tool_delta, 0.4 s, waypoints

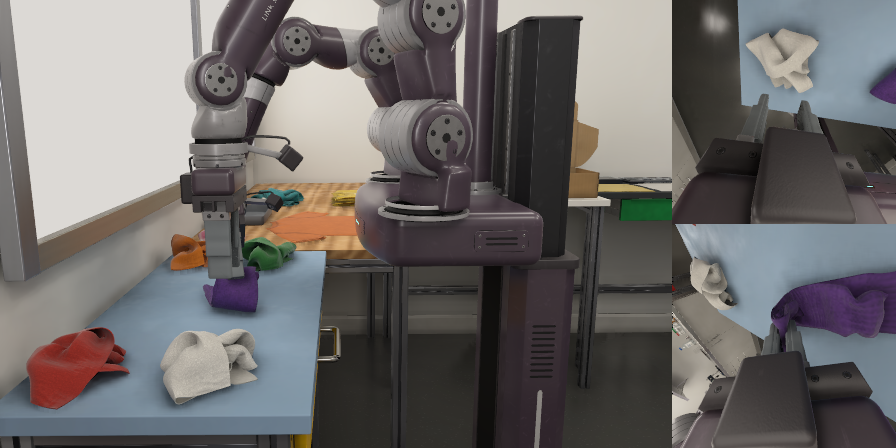R -180 276 959, 17 78 -60, -17 63 76, 11. L -143 184 693, 0 100 0, 0 0 100, 42. Base. Camera 1136, 0 19 98, 100 1 0

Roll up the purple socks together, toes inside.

R503523498516488486497 L500500500 B500500500
